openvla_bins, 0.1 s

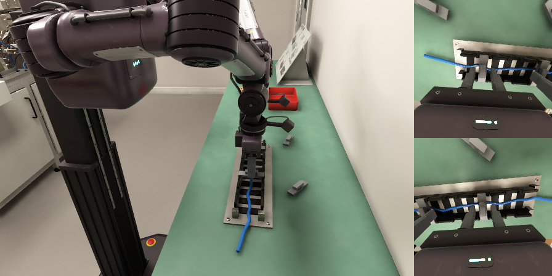R 126 86 767, 6 87 50, -19 50 -85, 35. L 153 16 890, 6 87 49, -19 49 -85, 35. Base. Camera 524, -6 -87 -49

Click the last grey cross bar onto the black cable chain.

130 122 124 128 126 127 81 131 120 126 127 115 121 81 128 128 128
